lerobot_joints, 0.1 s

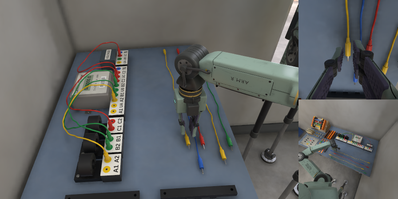R joints -56 106 87 119 77 87 47, 650 -22 54, 2 6 -100, -94 33 0, 18. Torso joints 621. Base. Camera 924 365 617, -27 -69 -68, -91 41 -6
{"j1.pos": -56.0, "j2.pos": 106.3, "j3.pos": 86.9, "j4.pos": 118.7, "j5.pos": 76.9, "j6.pos": 87.3, "j7.pos": 46.9, "grip.pos": 15, "t1.pos": 620.7, "forward.pos": 0.0, "left.pos": 0.0, "turn_left.pos": 0.0}

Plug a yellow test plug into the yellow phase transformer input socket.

{"j1.pos": -55.9, "j2.pos": 106.0, "j3.pos": 87.5, "j4.pos": 118.8, "j5.pos": 77.5, "j6.pos": 87.0, "j7.pos": 46.7, "grip.pos": 14, "t1.pos": 620.6, "forward.pos": 0.0, "left.pos": 0.2, "turn_left.pos": 0.0}
